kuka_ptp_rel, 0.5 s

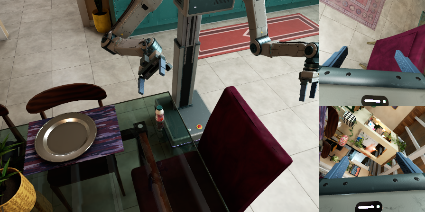R joints 1 47 124 -13 -49 107, 605 -468 502, 96 -29 -2, 21 61 76, 110. L joints 28 6 93 17 -90 -156, 709 244 299, 52 -19 -84, 26 -90 36, 110. Torso joints 914. Camera 1211 -626 1058, -64 20 -74, 30 95 -1

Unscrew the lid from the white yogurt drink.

R: PTP_REL {A1 -5.41, A2 -7.21, A3 -3.59, A4 21.32, A5 -25.40, A6 -5.37}
